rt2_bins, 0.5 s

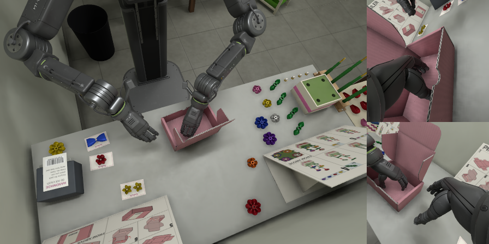R 530 -157 902, -12 33 -94, 94 33 0, 71, tips 12 -3 105, 17 81 106, 3 81 105, -11 82 102, -23 78 91. L 534 -3 795, 1 0 -100, -71 70 -1, 62, tips 13 -3 105, 17 -78 105, 4 -78 106, -11 -78 103, -23 -79 90. Base. Camera 794 -175 1584, -32 19 -93, 34 94 7

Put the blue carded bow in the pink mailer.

0 88 62 122 92 118 101 106 128 134 128 128 122 128 128 123 128 128 123 128 128 126 128 115 136 192 128 128 141 130 127 119 127 128 138 128 128 139 127 128 138 128 128 137 129 128 128 128
